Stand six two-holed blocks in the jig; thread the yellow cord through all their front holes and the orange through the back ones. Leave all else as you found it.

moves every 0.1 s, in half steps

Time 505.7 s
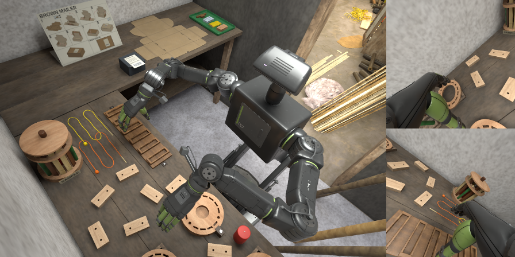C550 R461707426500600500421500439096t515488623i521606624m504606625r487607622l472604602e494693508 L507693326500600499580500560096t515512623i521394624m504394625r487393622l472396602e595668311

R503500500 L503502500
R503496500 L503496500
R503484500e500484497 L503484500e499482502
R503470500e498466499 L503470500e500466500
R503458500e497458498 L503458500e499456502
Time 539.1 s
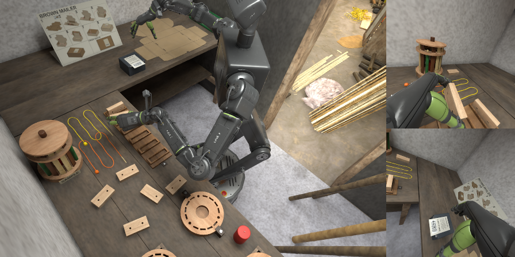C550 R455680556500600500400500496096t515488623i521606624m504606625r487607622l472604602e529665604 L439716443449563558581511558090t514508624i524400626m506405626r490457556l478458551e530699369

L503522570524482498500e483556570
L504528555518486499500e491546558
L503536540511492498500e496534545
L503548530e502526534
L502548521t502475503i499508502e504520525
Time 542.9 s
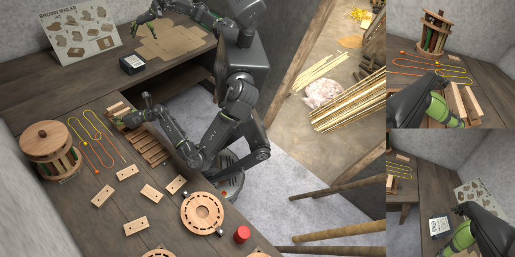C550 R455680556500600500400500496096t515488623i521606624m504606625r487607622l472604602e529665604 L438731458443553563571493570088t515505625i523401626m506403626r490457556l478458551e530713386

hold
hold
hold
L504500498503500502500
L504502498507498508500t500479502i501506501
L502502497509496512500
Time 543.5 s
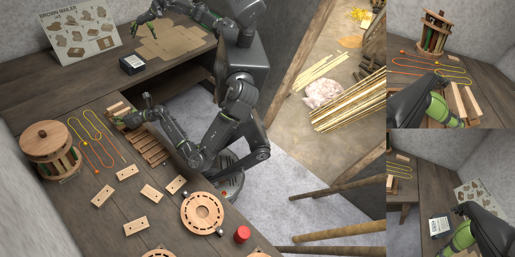C550 R455680556500600500400500496096t515488623i521606624m504606625r487607622l472604602e529665604 L438731458442550564571493570088t515505625i523401626m506403626r490457556l478458551e531714386

L503502500510494513500
L504502498510496510500
L504502498507498508500
L502502497504498505500
L501502498
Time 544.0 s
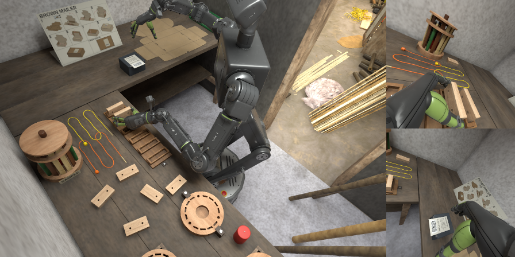C550 R455680556500600500400500496096t515488623i521606624m504606625r487607622l472604602e529665604 L438731458436541565569494572088t515505625i523401626m506403626r490457556l478458551e536717388

hold
hold
L501504498502498501500
L501508498505498504500
L502508497
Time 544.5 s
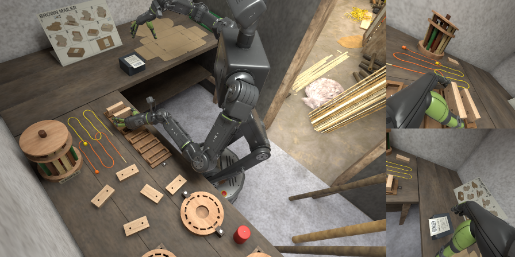C550 R455680556500600500400500496096t515488623i521606624m504606625r487607622l472604602e529665604 L438732458435538565569494572088t515505625i523401626m506403626r490457556l478458551e536718389

L502508497
L501514498
L503520500e497500500
L503522500
L502524497
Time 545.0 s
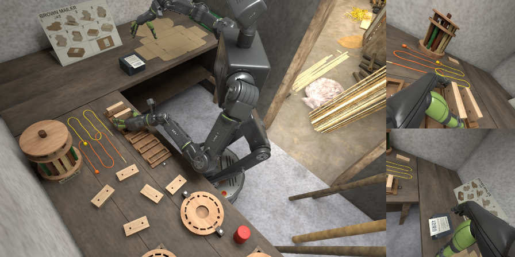C550 R455679556500600500400500496096t515488623i521606624m504606625r487607622l472604602e529665604 L438734458434538565569495572088t515505625i524401626m507403626r490457556l478458550e537718389

hold
Lt501478503i499508502m499511500
L502522497
hold
L502520497
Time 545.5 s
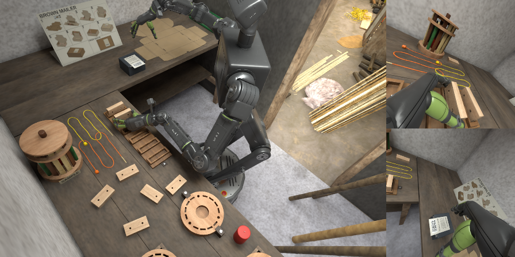C550 R455679556500600500400500496096t515488623i521606624m504606625r487607622l472604602e529666604 L438734459434539565569496572088t514506625i524402627m507403626r490457556l479458550e537718389

L502510497505498496500
L502498497506498495500
L502488497505500496500
L502482497504502498500
L504484498
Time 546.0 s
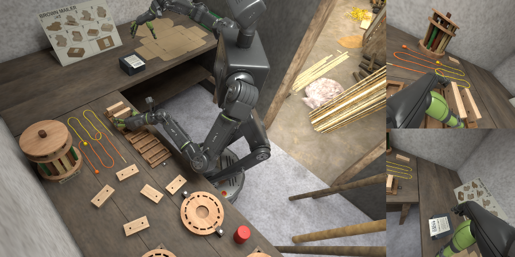C550 R454680556500600500400500496096t515488623i521606624m504606625r487607622l472604602e529666604 L438732458436540566569492572088t514505625i523401627m507402626r490457556l478458550e536717388

L503494500503500500500
L503500500
hold
hold
L501502498499500502500
L501506498499502502500
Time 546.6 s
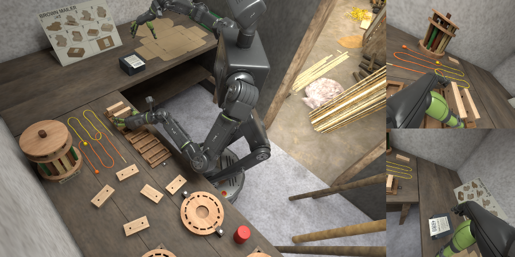C550 R455680556500600500400500496096t515488623i521606624m504606625r487607622l472604602e529665604 L438731458436539566569492572088t514505625i523401627m507402626r490457556l478458550e536717388

L501516498499502502500
L501524498
L503524500e500500503
L501520498
R501502498 L502522497
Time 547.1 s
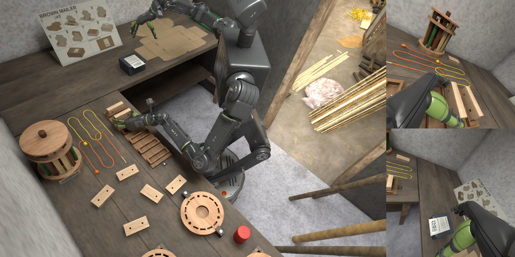C550 R455679556500600500400500496096t515488623i521606624m504606625r487607622l472604602e529665604 L438734459436540566569494572088t514505625i523401627m507402626r490457556l479458550e536717389

hold
hold
hold
L501514498496500495500t500478502i501508501
L499510502490500490500
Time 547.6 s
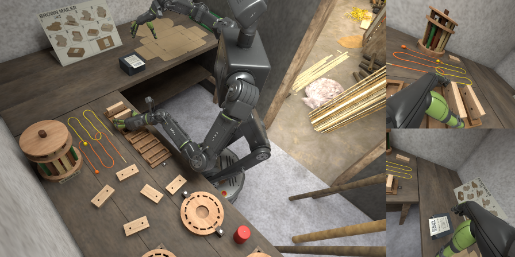C550 R455680556500600500400500496096t515488623i521606624m504606625r487607622l472604602e529665604 L438736459438546563569494572087t514504625i524402627m507402626r490457556l478458550e535717389

L497506500489500492500
L499504502492500494500
L500504500496500495500
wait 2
Lt500484502i500504501m499509500
Lt500495501i500501500m500503500
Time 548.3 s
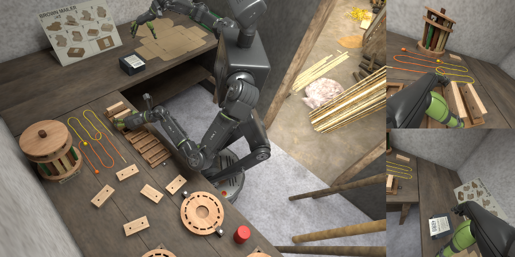C550 R455680556500600500400500496096t515488623i521606624m504606625r487607622l472604602e529665604 L438736459440552561569495572087t514504625i524402626m507402626r490457556l478458550e532716389

Lt500501500i500499500m500499500
Lt500503499i500497499m500497500
Lt500504499i500496499m500495500
Lt500505499i500495499m499492500r500502504l500502504
Li500496499m498491500l500501503
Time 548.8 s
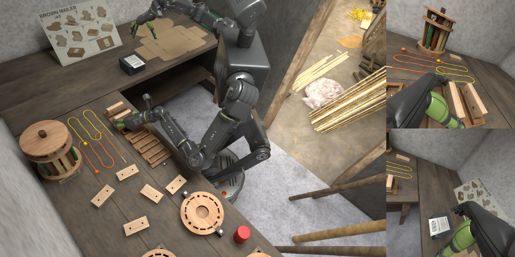C550 R455680556500600500400500496096t515488623i521606624m504606625r487607622l472604602e529665604 L437736459440552561569495572096t514510624i524397625m508397626r490457557l478458551e532716389

L501502498500500500500i499497499r500502507l501502506
L501498498t501501500m499499500r500500504
L504486498m500502500r500500504
L505468494l500501504
L509450484r500500502l500500503e488482479
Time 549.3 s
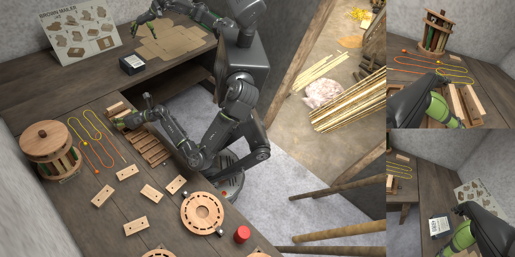C550 R455680556500600500400500496096t515488623i521606624m504606625r487607622l472604602e529665604 L438733459440553561569495572096t515512623i523397625m507393626r490459564l479461558e531715389

L515436474498500499500l500500502e487474468
L516442455488502493500r500501501e485460454
L518456436478506486500
L521470418473508482500
L524482408472508481500
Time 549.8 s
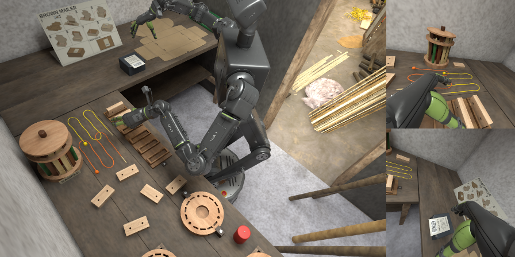C550 R455680556500600500400500496096t515488623i521606624m504606625r487607622l472604602e529665604 L443720444448566554571498571096t515512623i523397625m507393626r490460566l479461560e529704375

L522488404472508481500
L521488406470506480500e512432437
L522488407470506480500
L521490408470508480500
L521492408469508482500
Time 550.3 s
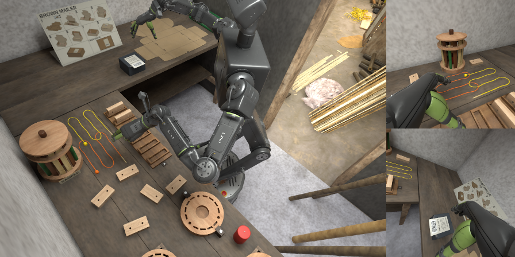C550 R455680556500600500400500496096t515488623i521606624m504606625r487607622l472604602e529665604 L449717418466587536576503565096t515512623i523397625m507393626r490460566l479461560e534687359

L521492406469506482500
L521494406470506480500
L521500408470508480500
L521504408470508480500
L521506408470506480500
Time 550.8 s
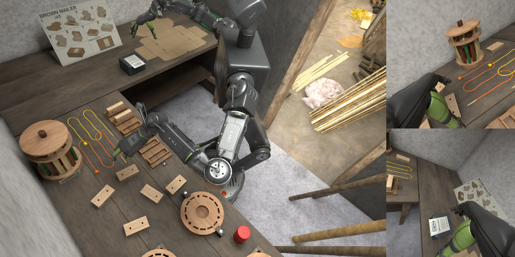C550 R455680556500600500400500496096t515488623i521606624m504606625r487607622l472604602e529665604 L456716392485598511581505559096t515512623i523397625m507393626r490460566l479461560e542675351

L521506408469506482500
L521508408469508482500
L521508408469508482500
L521510408470506480500
L521510408470506480500
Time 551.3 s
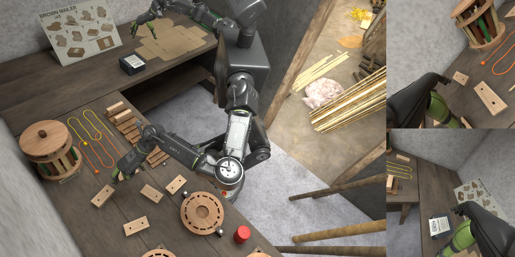C550 R455679556500600500400500496096t515488623i521606624m504606625r487607622l472604602e529665604 L463718366504599483585505552096t515512623i523397625m507393626r490460566l479461560e549668347

L521510408469506482500
L522512407470506483500
L522514407470506483500
L521522416472506481500
L518532426475506484500
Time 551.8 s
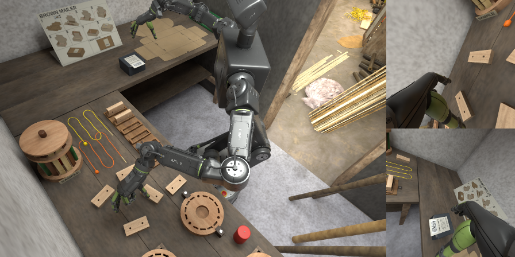C550 R455679555500600500400500496096t515488623i521606624m504606625r487607622l472604602e529665604 L469721340520588457589502546096t515512623i523397625m507393626r490460566l479461560e553665346

L515546444484504491500
L513554460492502497500
L508546476e500500500
L505534486
L504516495
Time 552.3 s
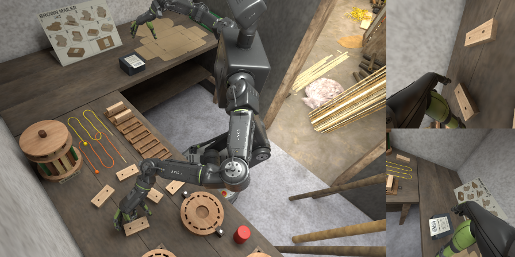C550 R455679555500600500400500496096t515488623i521606624m504606625r487607622l472604602e529665604 L472732329523584450590501543096t515512623i523397625m507393626r490460566l479461560e553666346

hold
hold
hold
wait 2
L500500503
hold
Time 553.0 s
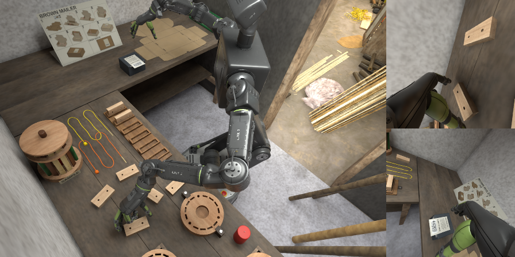C550 R455680555500600500400500496096t515488623i521606624m504606625r487607622l472604602e529665604 L472733329523584450590501543096t515512623i523397625m507393626r490460566l479461560e553666346

hold
hold
L502514501
L503526500501502498500
L503532500
L503532500
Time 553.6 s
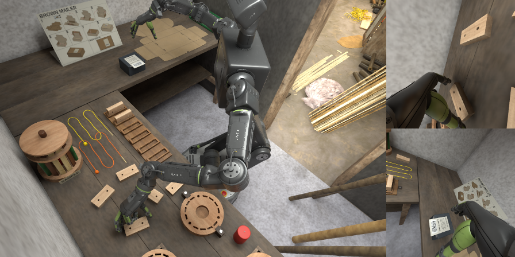C550 R455679555500600500400500496096t515488623i521606624m504606625r487607622l472604602e529665604 L472737329523584450590500543096t515512623i523397625m507393626r490460566l479461560e552668347

L502530501
L502524501
L502514501
Li501497499
hold
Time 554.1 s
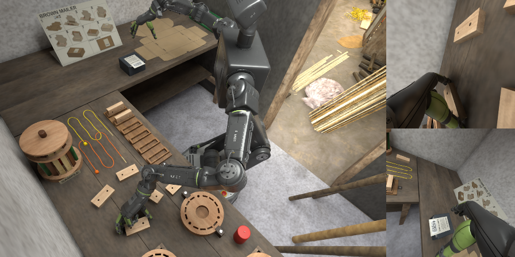C550 R455680555500600500400500496096t515488623i521606624m504606625r487607622l472604602e529665604 L472742329523584450590500543096t515512623i523396625m507393626r490460566l479461560e551670347

hold
Lt500495501i500505501m500505500
Li500505501
Lt500495501i500505501m500504500
Lt500497501i500497499m500504500
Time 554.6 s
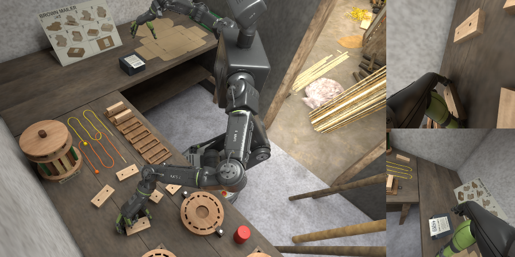C550 R455680555500600500400500496096t515488623i521606624m504606625r487607622l472604602e529665604 L472742329523584450590500543096t515510623i524400626m507398625r490460566l479461560e551670347

Lm500504500
Lm500505500
Lm500505500
Lm500505500
Lm500500499
Lt500489503i500502501m500503500l500500499
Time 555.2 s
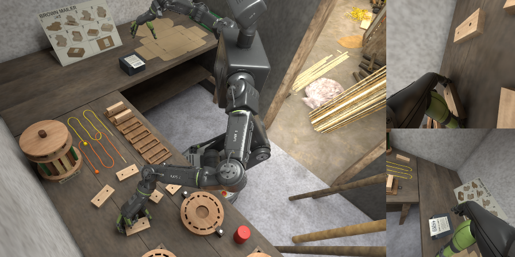C550 R455680555500600500400500496096t515488623i521606624m504606625r487607622l472604602e529665604 L472742329523584450590500543094t515510624i524398625m506404625r490460566l479461560e551670347

Lt500481503i500506502m500507500r500500497l500500497
Lt501474503i500510502m500512500l501500497
L503492500t502477503r500500497
L503478500r500500497l501499498
L500460503i499509502l501500498
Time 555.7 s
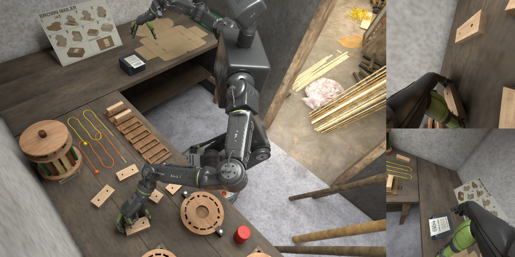C550 R455680555500600500400500496096t515488623i521606624m504606625r487607622l472604602e529665604 L472740329523584451590500543090t515507624i524400626m507406625r490460562l479461556e552669347

L500444510t501476503r500500497l500500498
L499440524506498505500m499509500r500500497l500500498
L496448542519496512500
L493458560525496516500r499499498l500499498
L490466577528496519500
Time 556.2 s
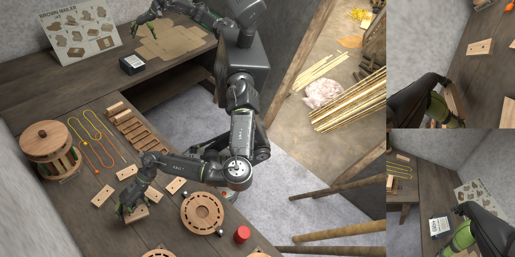C550 R455679555500600500400500496096t515488623i521606624m504606625r487607622l472604602e529665604 L470726338517590461589502545090t515508624i523400626m506406626r490460558l479460553e555663345

L488470586530494520500
L489472589530494520500r500499499l500499499
L490474587531494518500
L489476584531496518500
L489478584532496521500i500507502r500499499l500499499
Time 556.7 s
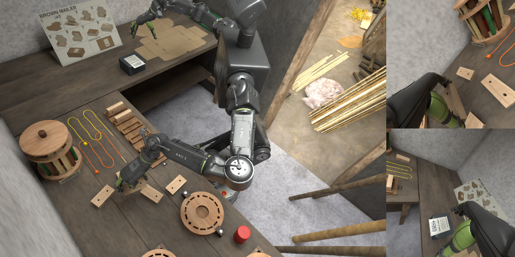C550 R455680556500600500400500496096t515488623i521606624m504606625r487607622l472604602e529665604 L466719363500599488586506550090t515508624i523400626m506406626r490459557l478459552e555662345

L489482584532494521500
L489484584531494518500
L491488586531496518500
L491494586530496520500e484512505
L491498586530494520500t500477503m500511499r500499500
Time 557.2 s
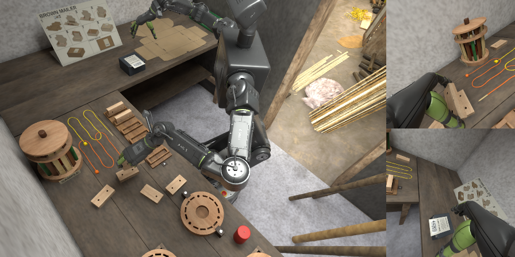C550 R455680556500600500400500496096t515488623i521606624m504606625r487607622l472604602e529665604 L461715387481597516582507556089t515507625i523400626m506405626r490458556l478458551e552666346

L488500586532494521500
L490504587533496520500
L490506587531496518500
L490506587530494520500
L490506587530494520500
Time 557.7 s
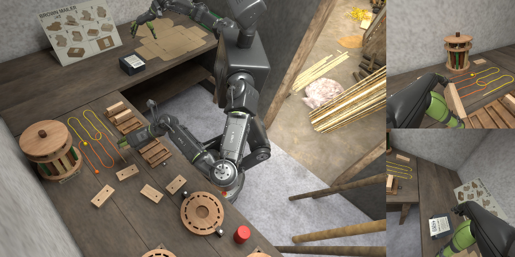C550 R455680556500600500400500496096t515488623i521606624m504606625r487607622l472604602e529666604 L456715412462583541578506562089t515506625i523400626m506405626r490457556l478458551e546677351

L490506587530496520500
L489508589532496521500e474566541
L489512589530494520500e476572549
L490520580527494518500e482572554
L492528564522496514500
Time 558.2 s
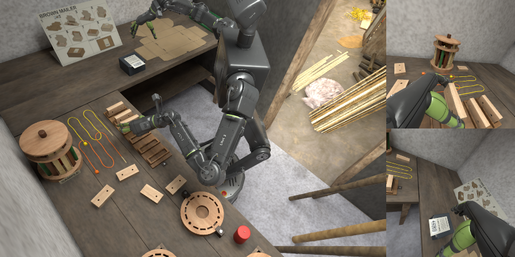C550 R455680556500600500400500496096t515488623i521606624m504606625r487607622l472604602e529665604 L452717436445560558574502567089t515506625i523400626m506405626r490457556l478458551e539696363

L494538545514498508500
L497548530
L500550520502500501500
L500540513
L500526507
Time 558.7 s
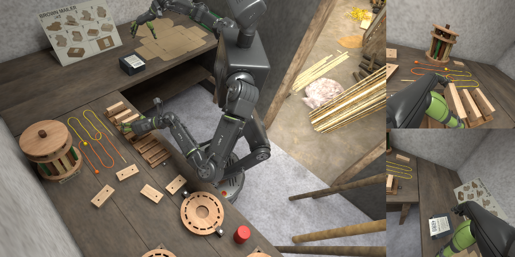C550 R455680556500600500400500496096t515488623i521606624m504606625r487607622l472604602e529665604 L450728445443554561573501568089t515506625i523400626m506405626r490457556l478458551e540707371

hold
hold
hold
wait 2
L502502497
hold
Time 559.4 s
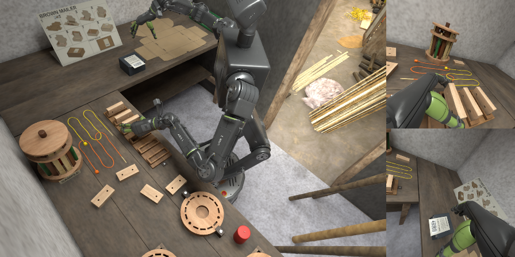C550 R455680556500600500400500496096t515488623i521606624m504606625r487607622l472604602e529665604 L450729445443554561573501568089t515506625i523400626m506405626r490457556l478458551e541707372

L502502497
hold
hold
L501504498498498496500
L500506500497498490500
L500506500e484494501
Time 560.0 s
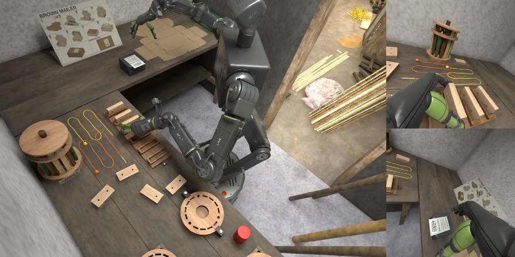C550 R455680556500600500400500496096t515488623i521606624m504606625r487607622l472604602e529665604 L450730445445557560573498568089t515506625i523400626m506405626r490457556l478458551e540707372

L503508500e493496500
L502514497t499478503e499500502
L501520498e502504504
L501522498e502504504
L503522500
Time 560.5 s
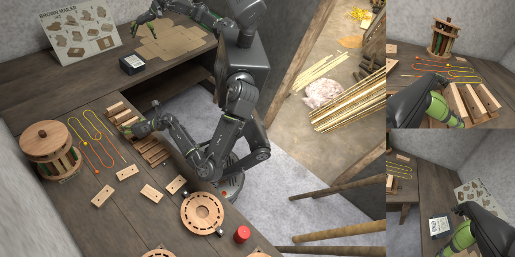C550 R455680556500600500400500496096t515488623i521606624m504606625r487607622l472604602e529665604 L450734445445557560573498568088t515505625i523401626m507404625r490457556l478458551e540708372

L504518498
hold
L502504497
hold
Lt500485502i500504501m500510500
Lt500495501i500501500m500503500
Lt500501500i500499500m500499500
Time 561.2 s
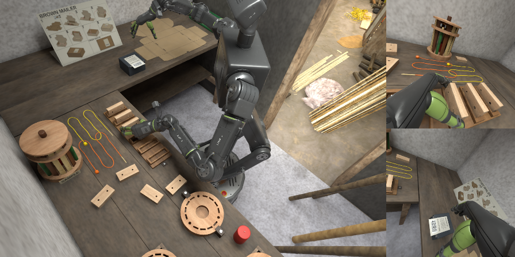C550 R455680556500600500400500496096t515488623i521606624m504606625r487607622l472604602e529665604 L450735445444557560573499569088t515506625i524401626m507404626r490457556l478458551e540708373

Lt500502499i500498499m500497500
Lt500502499m500495500
Lt500501500
hold
Lt501500500
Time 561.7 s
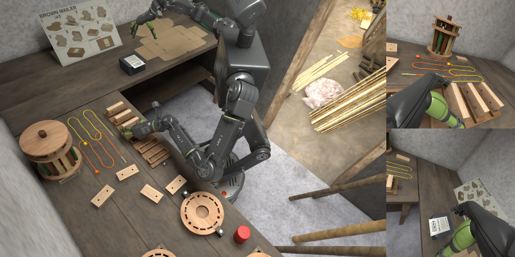C550 R455680556500600500400500496096t515488623i521606624m504606625r487607622l472604602e529665604 L450735445445558560573498569094t515510624i523402627m507399626r490457556l478458551e540708373

Lt500499500i500496499
hold
Lt499500500i500496499
Li500499500
Li500501500
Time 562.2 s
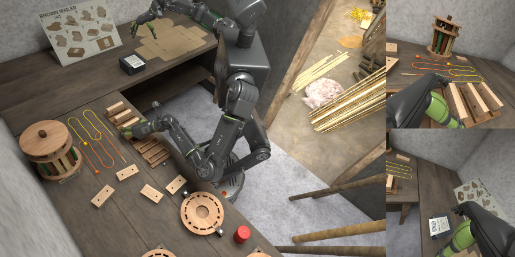C550 R455680556500600500400500496096t515488623i521606624m504606625r487607622l472604602e529665604 L450735445445558560573498568096t514509624i523398626m507399626r490457556l478458551e540708373

hold
hold
hold
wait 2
L501498498
L505486496
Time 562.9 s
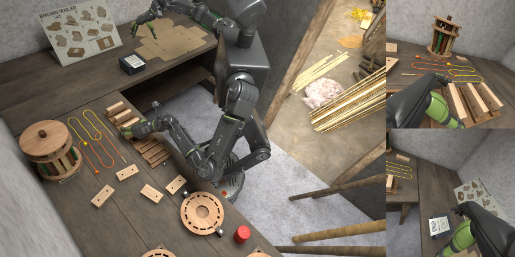C550 R455680556500600500400500496096t515488623i521606624m504606625r487607622l472604602e529665604 L450735445445558560573498568095t514509624i523399626m507399626r490457556l478458551e540708373

L506468492
L508448483t500501500i500498500m499495500r500501502l500501501
L506436475498498499500t501502500i500497499r500502504l501502504
L501446466490498490500i500497499r500501503l500501503e475456474
L494462458481496478500t501502500i500497499r500501506l501502505e461448476
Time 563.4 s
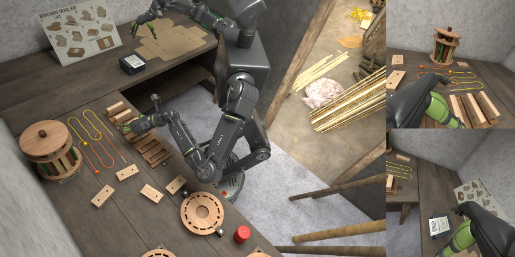C550 R455680556500600500400500496096t515488623i521606624m504606625r487607622l472604602e529665604 L451721439447563556572498570096t515511623i523396625m506394626r490459560l478459554e538701367

L488472443476496472500l500500503
L485480434476496472500r500501505l500500503
L481484431476496472500r500500502l500500502
L482488434476496472500r500500502
L482490434475496474500
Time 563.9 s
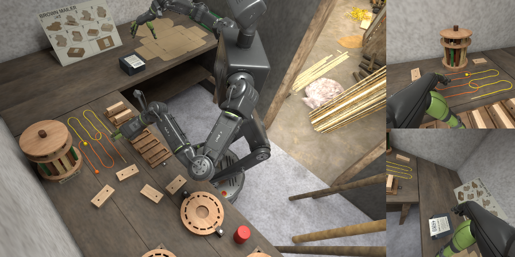C550 R455680556500600500400500496096t515488623i521606624m504606625r487607622l472604602e529665604 L447717420465586538568495574096t515512623i523395624m506394626r490460566l478460558e530689363

L482492434475496474500l501500501
L482494437476496472500
L482496437476494472500l500501501
L481500436475494474500
L481502436475496474500e466472512
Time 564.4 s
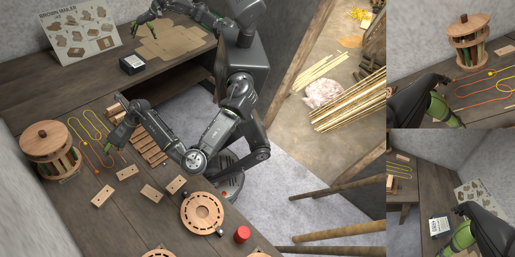C550 R455680556500600500400500496096t515488623i521606624m504606625r487607622l472604602e529665604 L443716402489598516563495578096t515512623i523395624m506394626r490460566l478461560e522682364

L482504437475496474500
L481506436475496474500
L481508436475496474500
L481508436475494474500
L481510436475494474500
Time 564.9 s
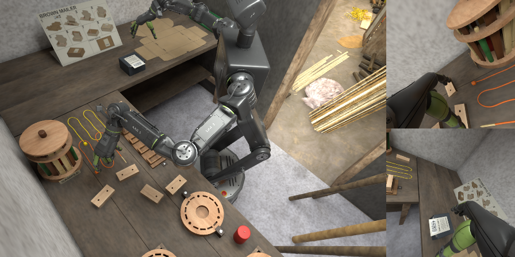C550 R455680556500600500400500496096t515488623i521606624m504606625r487607622l472604602e529665604 L438717383516599493558496582096t515512623i523395624m506394626r490460566l478461560e514677369

L481512436475496474500
L480514430475496474500
L479518427475496474500
L483524435475496474500
L485530446477496478500
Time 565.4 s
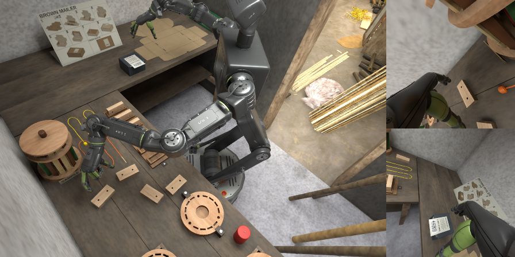C550 R455680556500600500400500496096t515488623i521606624m504606625r487607622l472604602e529665604 L434722365542587474554500584096t515512623i523395624m506394626r490460566l478461560e504674379

L488542456485498486500
L492554464
L498550473
L500536483499500502500
L500518493
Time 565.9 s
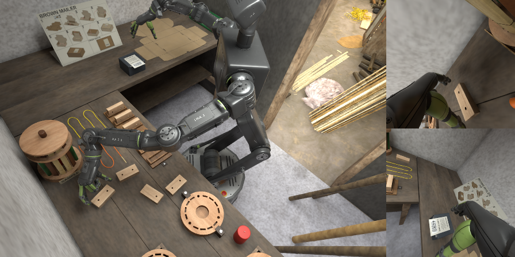C550 R455679556500600500400500496096t515488623i521606624m504606625r487607622l472604602e530665604 L433732357546584470553501585096t515512623i523395624m506394626r490460566l478461560e500677386

hold
L502502501
hold
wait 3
L504502501
hold
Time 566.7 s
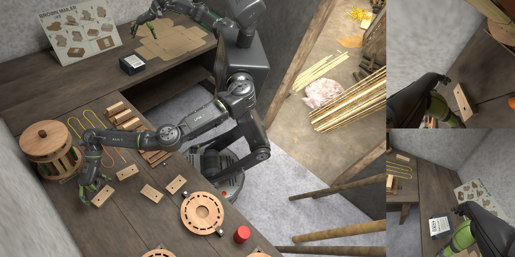C550 R455680556500600500400500496096t515488623i521606624m504606625r487607622l472604602e529665604 L433732357545584470553502585096t515512623i523395624m506394626r490460566l478461560e500677387

hold
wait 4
L503514500501500498500
L503526500
L503532502501502498500
L502532501
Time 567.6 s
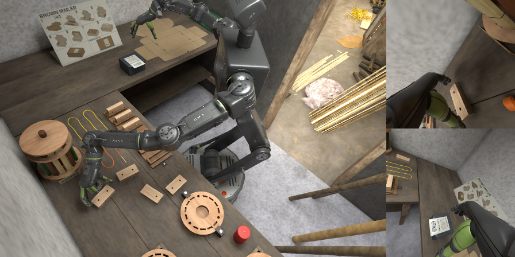C550 R455680556500600500400500496096t515488623i521606624m504606625r487607622l472604602e529665604 L433737357546583470554500584096t515512623i523395624m506394626r490460566l478461560e499679389

L503530500500500500500
L503526500
L503514500
hold
hold
